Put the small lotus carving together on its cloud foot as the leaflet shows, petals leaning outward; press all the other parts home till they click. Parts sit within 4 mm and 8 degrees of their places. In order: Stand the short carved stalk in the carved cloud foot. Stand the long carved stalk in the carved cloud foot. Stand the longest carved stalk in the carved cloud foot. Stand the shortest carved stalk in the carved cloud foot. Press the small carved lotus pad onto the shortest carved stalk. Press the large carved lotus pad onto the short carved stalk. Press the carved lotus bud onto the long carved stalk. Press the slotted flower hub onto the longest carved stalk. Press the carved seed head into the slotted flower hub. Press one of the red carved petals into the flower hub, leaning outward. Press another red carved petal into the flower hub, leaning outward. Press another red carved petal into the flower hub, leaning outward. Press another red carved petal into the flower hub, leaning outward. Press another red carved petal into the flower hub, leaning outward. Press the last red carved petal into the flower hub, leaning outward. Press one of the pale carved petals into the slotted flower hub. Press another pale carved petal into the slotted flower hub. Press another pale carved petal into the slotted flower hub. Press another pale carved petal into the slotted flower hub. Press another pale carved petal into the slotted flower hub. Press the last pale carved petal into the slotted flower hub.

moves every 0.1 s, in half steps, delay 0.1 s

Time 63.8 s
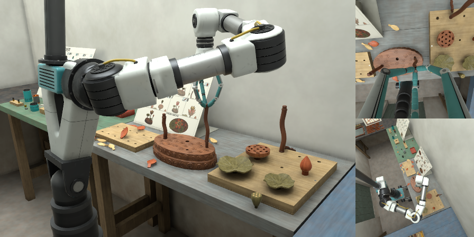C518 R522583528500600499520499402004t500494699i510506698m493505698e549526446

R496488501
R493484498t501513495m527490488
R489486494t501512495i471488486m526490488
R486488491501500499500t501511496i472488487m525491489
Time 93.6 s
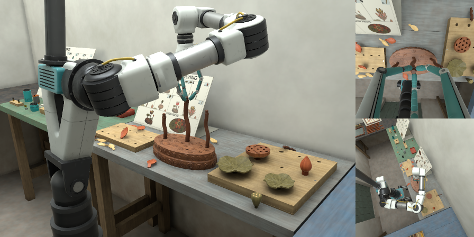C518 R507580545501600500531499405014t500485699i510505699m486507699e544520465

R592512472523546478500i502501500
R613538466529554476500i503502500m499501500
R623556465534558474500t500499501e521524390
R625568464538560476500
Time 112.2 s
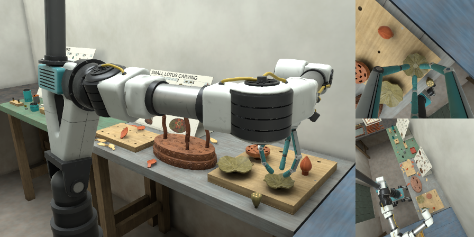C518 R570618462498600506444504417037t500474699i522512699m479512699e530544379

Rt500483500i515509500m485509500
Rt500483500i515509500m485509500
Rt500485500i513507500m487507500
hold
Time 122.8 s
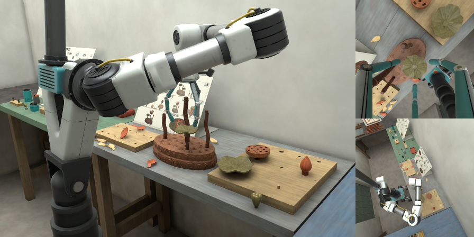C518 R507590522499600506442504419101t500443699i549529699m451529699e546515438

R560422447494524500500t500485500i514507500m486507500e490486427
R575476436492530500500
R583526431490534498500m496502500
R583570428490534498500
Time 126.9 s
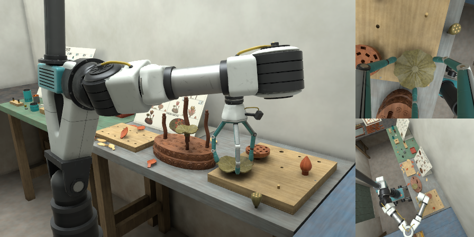C518 R543624491502600493410499456116t500435699i556532699m445532700e545534409

R497496500
R497494500i476487499
R497490500
R497484500
R497480500
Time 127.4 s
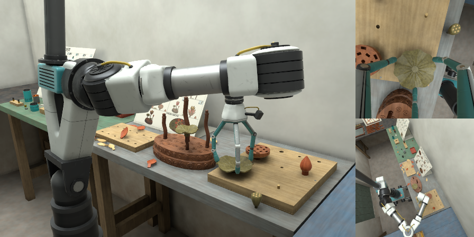C518 R543624491502600493410499456115t500436699i555532699m445532700e545534408

R496478501
R496476501
R497476500
R497478500
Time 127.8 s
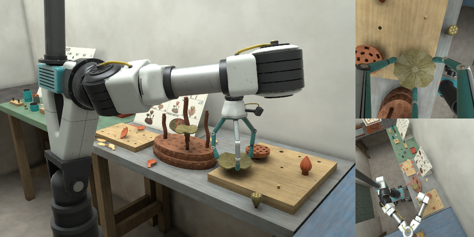C518 R543621491502600494410499456115t500436699i555532699m445532700e545533408

R497482500
R499486501
R499492501
hold
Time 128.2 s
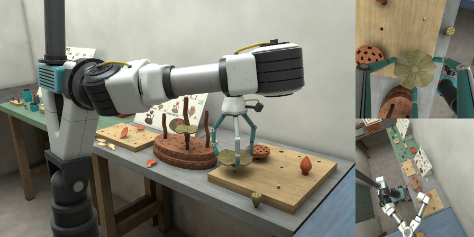C518 R542618491502600493410499456115t500436699i555532699m445532700e545532408

hold
R491484505
R485468514
R471436527
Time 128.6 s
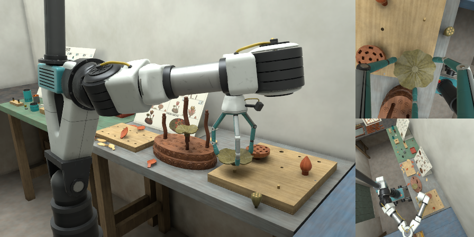C518 R542617491502600494410499456115t500436699i555532699m445532700e545532408

R457408542e503458535
R445384556e502440552
R438370563i476488499m523485499
R434366570
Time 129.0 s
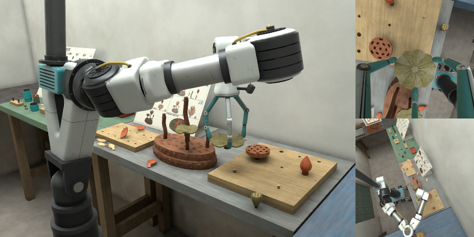C518 R536602498502600494410499456115t500436699i555532699m445532700e545526413

R426368574
R419380583
R413394591e485430601
R403412601500502500500e479432612
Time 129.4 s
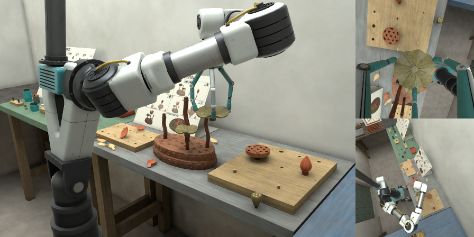C518 R525582510502600493410499456114t500436699i554532699m444532700e545514427

R397424606e470436623
R391440612e462444633
R389452616e457452633
R386468619i478487499m523486499
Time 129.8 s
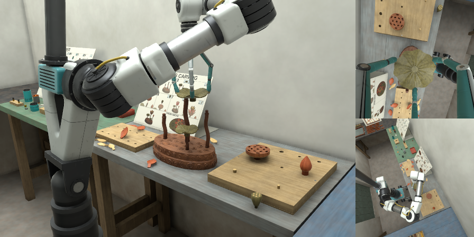C518 R509570528502600493410499457114t500436699i554532699m444532700e540503448

R385486617
R394518609
R406548598
R429578574
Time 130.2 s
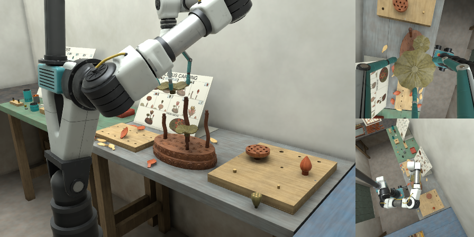C518 R491569547502600493410499457114t500436699i554532699m445532700e532497471

R451596550
R472590526e498536540
R485572511500500500500e505528520
R491546502
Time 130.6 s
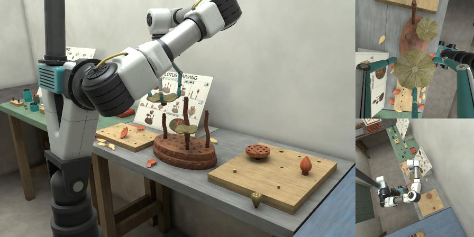C518 R483583555502600493410499457114t500436699i554532699m445532700e528502484

R496526501
hold
R497504500
hold
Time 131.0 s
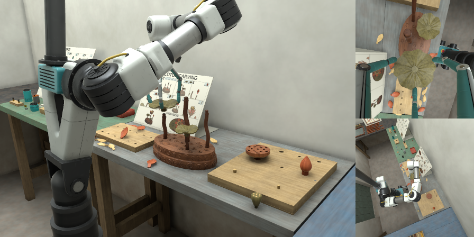C518 R483588555502600493410499457114t500436699i554532699m445532700e528505485

hold
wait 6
R497504500
R499508501501500501500
R499512501
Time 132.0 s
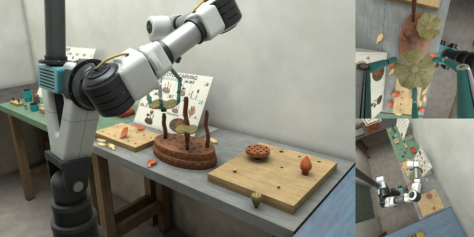C518 R483588555502600493410499457114t500436699i554532699m445532700e528505485

R499510501
R497512500
R496512498
R496514498
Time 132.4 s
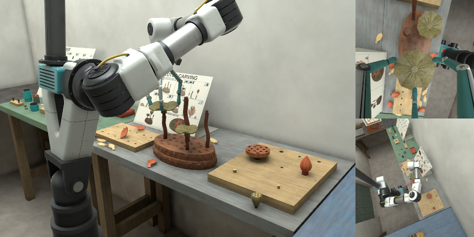C518 R483590556501600493410498457114t500436699i554532699m445532700e529506485

R497514500
R497514500
R499514501
R497512500
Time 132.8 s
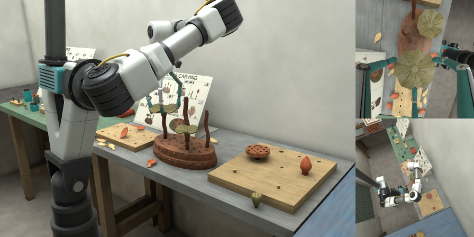C518 R483593555501600493410498457114t500436699i554532699m445532700e529507486

R497512500
R497512500
hold
hold
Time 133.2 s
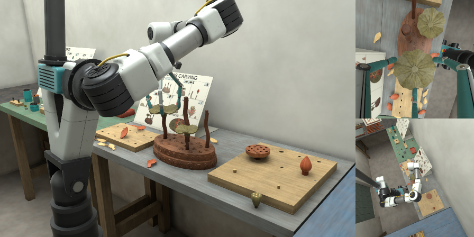C518 R483594555501600493410498457114t500436699i555532699m445532699e530508486

R499508501t500510500i488493500m512492500
R499504501t500501500i499499500m501499500
R499496501t500499500i501500500m499500500
R497484500t500498500i501500500m499500500
R504458496500502500500t500498500i501501500m499501500
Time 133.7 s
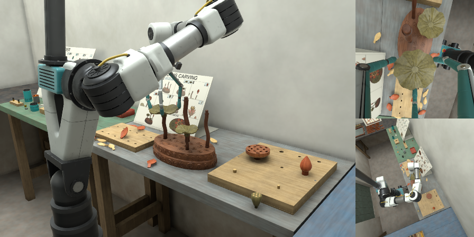C518 R483594555501600493410498457118t500434699i557533699m443533699e530508486

R515434489501504499500t500497500i502501500m498501500
R542420472501512499500t500494500i506504500m494503500
R568418453501518499500m495503500
R594422437501526499500
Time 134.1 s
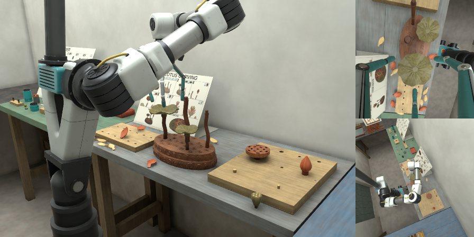C518 R487584553501600494408499460128t500429699i561535699m439535699e530504482

R612430427501530499500e539482383
R622438420501532499500e536488377
R626452416501532499500e533498377
R625474414501534499500
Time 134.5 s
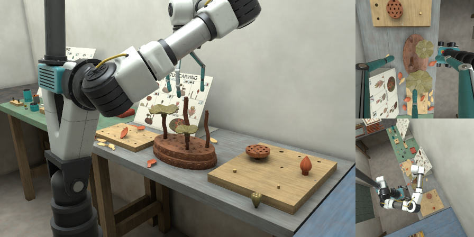C518 R506573541501600495403500476132t500428699i563536699m438536699e536501464

R626500416501534499500
R625528417500534497500
R625548417500534497500
R624560419500534497500e522550400
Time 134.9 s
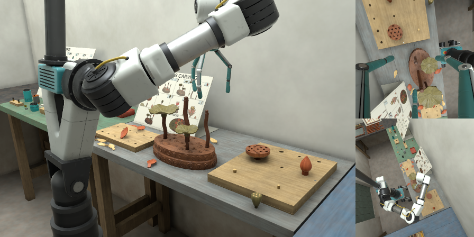C518 R527573528500600496400500495132t500428699i563536699m438536699e541504445

R624564419501532499500e517550403
R624564419503532497500
R624566419503532497500
R624566419501534499500
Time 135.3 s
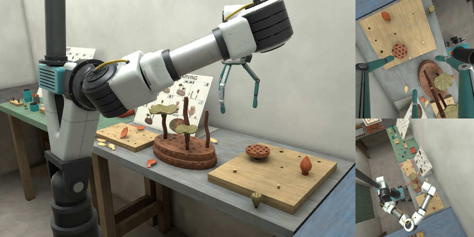C518 R548583514500600498401500513132t500428699i563536699m438536699e544512429

R625566417501534499500
R625566417501534499500e501546442
R625566417500534497500e499542449
R624566419501532499500e500542459
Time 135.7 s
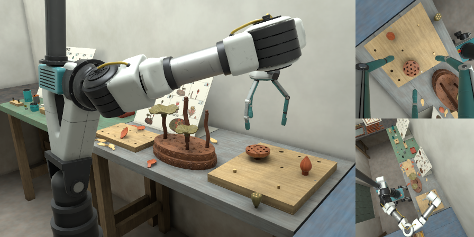C518 R569595501499600499405500532132t500428699i563536699m438536699e545521417

R622566420503532497500e500542465
R616564422503532497500e500534473
R606560429502528496500e503532486
R580550445500522497500
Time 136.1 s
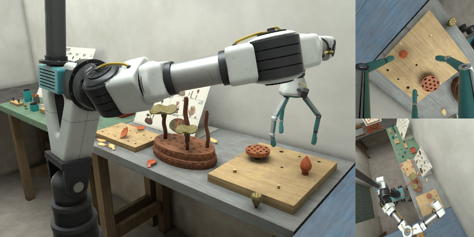C518 R589606488499600500413499549132t500428699i563536699m438536699e545527411

R555542463500514497500
R528528480
R510518490
hold
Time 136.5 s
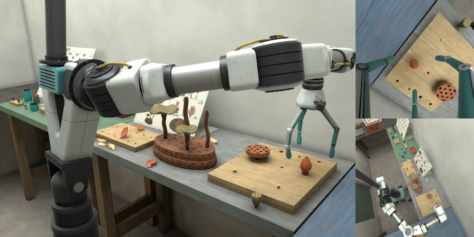C518 R598612482500600500417500556132t500428699i563536699m438536699e545530410

R497502500500502500500
hold
hold
hold
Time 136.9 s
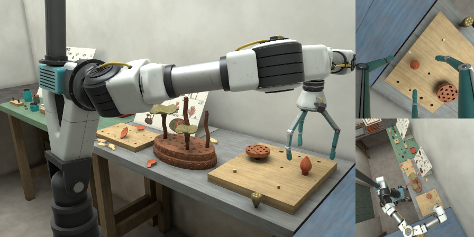C518 R598613482500600500417500556132t500428699i563536699m438536699e545531410

R497498500t500507500i494496500m505497500
R497500500t500513500i489494500m510494500
R497512500t500513500i489493500m511493500
R497524500t500513500i489493500m511493500
R497534500t500513500i489493500m511493500
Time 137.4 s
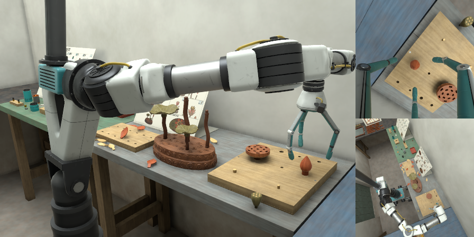C518 R598614482500600500417500556109t500440699i553531699m447531699e545531410

R497538500t500513500i489494500m511494500
R497538500t500512500i489494500m511494500
R496536498t500512500i489494500m511494500
R497526500t500512500i490494500m510494500
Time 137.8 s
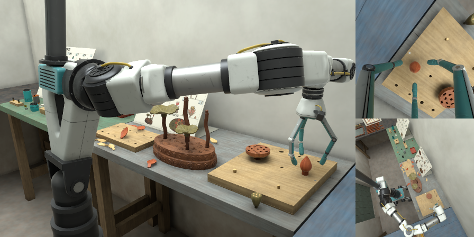C518 R598620482500600500417500556077t500456699i540523699m460523699e546533410

R497518500t500505500i491495500m509495500
Rt500504500i496498500m504498500
R496504501499498499500t500501500i499500500m501500500
Rt500509499i492495498m509495498
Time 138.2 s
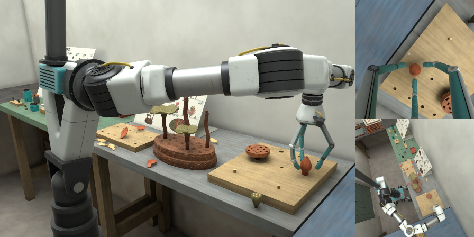C518 R598624482500600500417500556054t500466699i528516699m471517699e546535410

Rt500501500i499499500m502499500
R497498500t500505499i493496499m507495499
Rt500497501i503502501m497502501
Rt500503501i497499501m503498501
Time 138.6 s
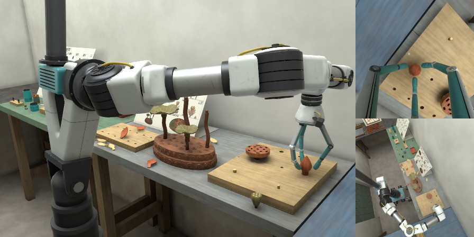C518 R598624482500600500417500556042t500472699i523513698m477513699e546535410

Rt500503501i498499501m503499501
Rt500505500m504498500
Rt500505500i496497500m504497500
Rt500504499i495497499m505497499
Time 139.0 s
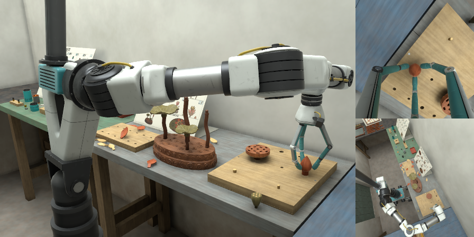C518 R598624482500600500417500556036t500475700i522513699m479512699e546535410

Rt500515495i481489493m519489493
Rt500521492i474485489m525485489
Rt500517494i478486491m521487491
R497496500t500515495i479487492m520488492
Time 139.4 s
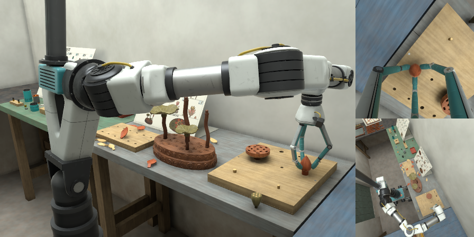C518 R598624482500600500417500556029t500479698i519512699m483511698e546535410

R497492500m519488493
R497488500t500515496m520488493
R497484500i480486492
R497480500
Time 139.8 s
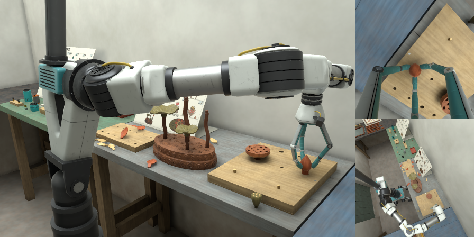C518 R598624482500600500417500556029t500479698i519512699m483511699e546534410

R497476500
R497474500t500515496i480487493m518489493
R496476501
R496478501
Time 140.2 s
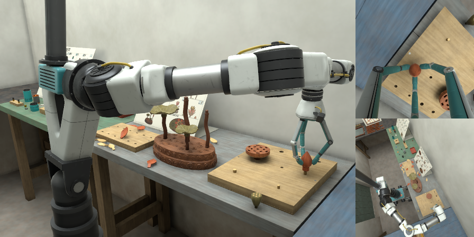C518 R598620482500600500417500556029t500478698i519511699m483510699e546534410

R496482501t500514496i481488493
R497486500
hold
Rm517489493
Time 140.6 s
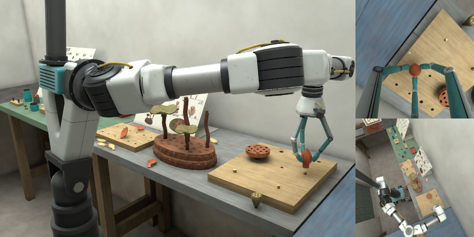C518 R598618482500600500417500556030t500478698i519511699m483510699e546533410

hold
hold
R487488507
R473478514
R443460533e497480500
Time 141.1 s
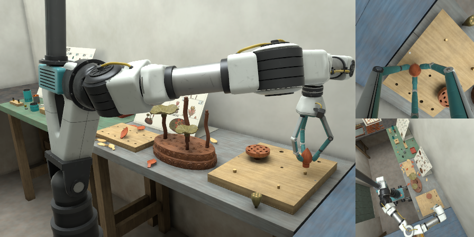C518 R598617482500600500417500556030t500478698i519511699m483510698e546533410

R417446549e496474504
R393436564e497468511
R377430573e498464518
R370428577
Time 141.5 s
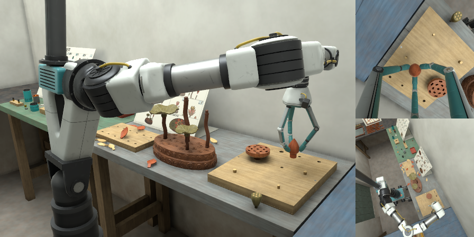C518 R587610489501600500417501556030t500478698i519511699m483510698e545529410

R367426580500500503500
R367424580
R367426580
R365426578t500513496e498452557
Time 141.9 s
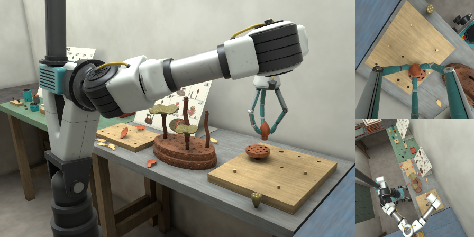C518 R566598502501600500417501556029t500478698i519511699m483510698e545522415

R365426578e495446568
R365424578
R368426578
R375434574
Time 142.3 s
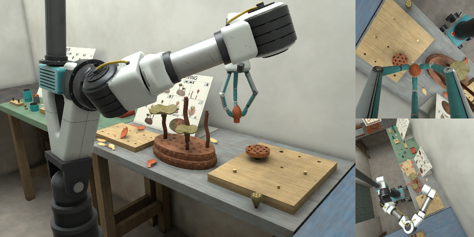C518 R545586515500600500417500556030t500478698i519511699m483510698e544513426

R388444565
R415464549
R444484530
R470498517
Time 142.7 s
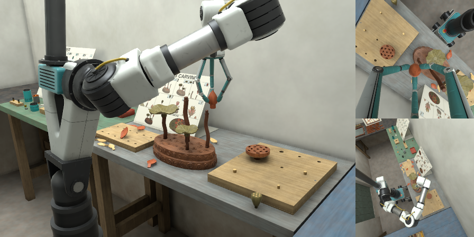C518 R527577526500600499417501556029t500478698i519511699m483510698e542505439

R487504507
R494504503
hold
hold
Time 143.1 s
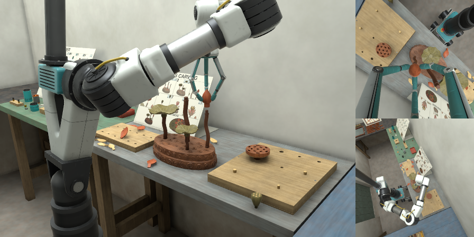C518 R523577528500600500417500556029t500478698i519511699m483510698e542505441

hold
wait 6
R496502498t500514496i481487492m517488493
R494508500497502500500
R494510500
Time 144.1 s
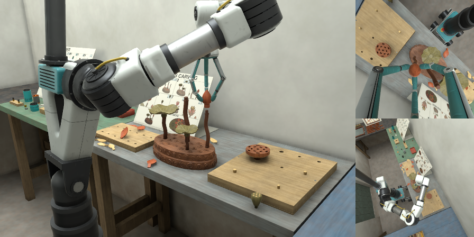C518 R523578528500600500417500556029t500478698i519511699m483510698e542505441

R496510501e500500503
R497510500
R497512500
R497514500
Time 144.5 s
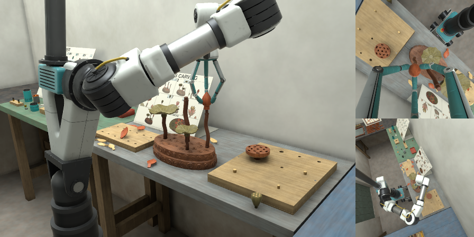C518 R523580528499600499417500556029t500478698i519511698m482510698e542505442

R497514500
R497514500
R496514498t500515496i481487493m519488493
R496514498
